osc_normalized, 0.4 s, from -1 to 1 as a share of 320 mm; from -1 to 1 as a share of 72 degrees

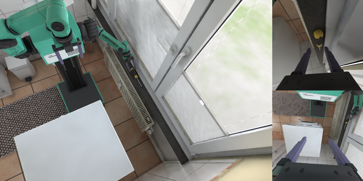R 330 17 1361, 0 0 -100, 0 100 0, 80. L 212 483 759, 65 12 -75, 2 98 17, 48. Camera 817 -17 2043, -29 30 -91, 47 87 14

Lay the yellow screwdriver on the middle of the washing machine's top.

[0.000, 0.000, 0.000, 0.000, 0.000, 0.000, -1.00, 0.001, 0.035, -0.100, 0.000, 0.000, 0.004, -0.20]
